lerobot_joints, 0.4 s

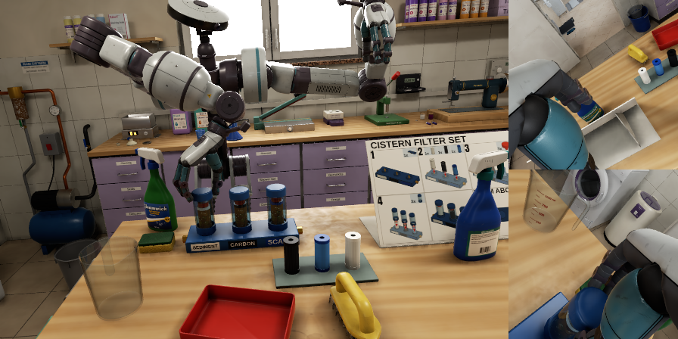R joints 129 11 -121 100 88 -94 150, 668 10 163, -1 -1 -100, 39 -92 0, 54, tips 22 20 153, 30 96 155, 6 91 155. L joints 9 78 61 118 89 -105 19, 430 564 488, 0 0 -100, -100 0 0, 119, tips 21 14 152, 30 -130 154, 6 -130 154. Torso joints 509. Base. Camera 1613 166 522, -95 0 -31, 2 100 -7
{"right_j1.pos": 129.1, "right_j2.pos": 10.9, "right_j3.pos": -120.6, "right_j4.pos": 100.1, "right_j5.pos": 88.2, "right_j6.pos": -93.8, "right_j7.pos": 150.4, "right_grip.pos": 45, "right_thumb_x.pos": 21.6, "right_thumb_y.pos": 19.5, "right_thumb_z.pos": 153.2, "right_index_x.pos": 29.7, "right_index_y.pos": 95.8, "right_index_z.pos": 154.7, "right_middle_x.pos": 5.6, "right_middle_y.pos": 91.5, "right_middle_z.pos": 154.7, "left_j1.pos": 9.0, "left_j2.pos": 78.0, "left_j3.pos": 60.6, "left_j4.pos": 118.5, "left_j5.pos": 88.9, "left_j6.pos": -105.3, "left_j7.pos": 18.5, "left_grip.pos": 100, "left_thumb_x.pos": 21.4, "left_thumb_y.pos": 13.5, "left_thumb_z.pos": 151.9, "left_index_x.pos": 29.9, "left_index_y.pos": -129.6, "left_index_z.pos": 153.6, "left_middle_x.pos": 5.8, "left_middle_y.pos": -130.1, "left_middle_z.pos": 154.5, "t1.pos": 509.1, "forward.pos": 0.0, "left.pos": 0.0, "turn_left.pos": 0.0}

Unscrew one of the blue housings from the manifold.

{"right_j1.pos": 131.2, "right_j2.pos": 21.7, "right_j3.pos": -122.0, "right_j4.pos": 114.3, "right_j5.pos": 63.4, "right_j6.pos": -73.1, "right_j7.pos": 115.6, "right_grip.pos": 29, "right_thumb_x.pos": 23.2, "right_thumb_y.pos": 43.2, "right_thumb_z.pos": 149.3, "right_index_x.pos": 29.8, "right_index_y.pos": 78.7, "right_index_z.pos": 151.9, "right_middle_x.pos": 5.6, "right_middle_y.pos": 85.1, "right_middle_z.pos": 152.4, "left_j1.pos": 9.0, "left_j2.pos": 78.0, "left_j3.pos": 60.6, "left_j4.pos": 118.4, "left_j5.pos": 88.9, "left_j6.pos": -105.3, "left_j7.pos": 18.5, "left_grip.pos": 100, "left_thumb_x.pos": 21.4, "left_thumb_y.pos": 13.5, "left_thumb_z.pos": 151.9, "left_index_x.pos": 29.9, "left_index_y.pos": -129.6, "left_index_z.pos": 153.6, "left_middle_x.pos": 5.8, "left_middle_y.pos": -130.1, "left_middle_z.pos": 154.5, "t1.pos": 509.0, "forward.pos": 0.0, "left.pos": 0.1, "turn_left.pos": 0.0}
